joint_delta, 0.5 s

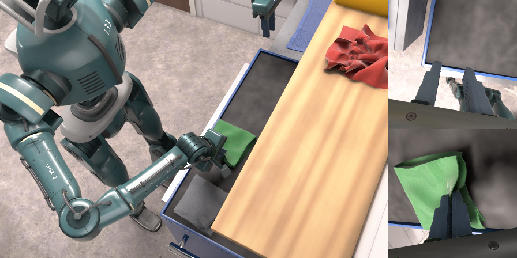R joints 76 30 -90 99 82 -57 76, 461 8 425, 10 47 -88, -10 -87 -48, 3. L joints 52 79 -39 106 90 -93 25, 428 405 542, 18 -14 -98, 0 -99 14, 30. Torso joints 498. Base. Camera 736 -403 1417, -34 39 -86, 86 49 -12

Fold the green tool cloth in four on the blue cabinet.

R490518489508497536488501 L500500500500500499500500 B500500500
